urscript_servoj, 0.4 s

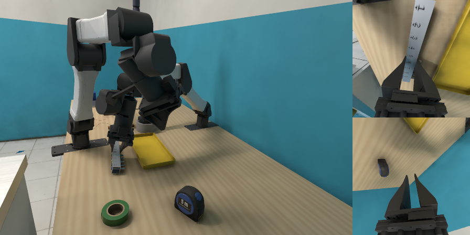R joints 13 23 64 81 53 -29, 404 -134 195, 3 62 -78, -73 55 41, 17. L joints 69 56 42 69 87 55, 202 -201 34, 3 -22 -97, 25 94 -21, 25. Camera 828 -361 384, -80 51 -33, 51 85 8
servoj([0.2247, 0.3938, 1.1249, 1.4096, 0.9268, -0.5065]) # right
rq_move(198) # right
servoj([1.2078, 0.9835, 0.7314, 1.2065, 1.5166, 0.9625]) # left
rq_move(171) # left

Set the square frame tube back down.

rq_move(199) # right
servoj([1.2077, 0.9882, 0.7294, 1.2030, 1.5164, 0.9633]) # left
rq_move(135) # left
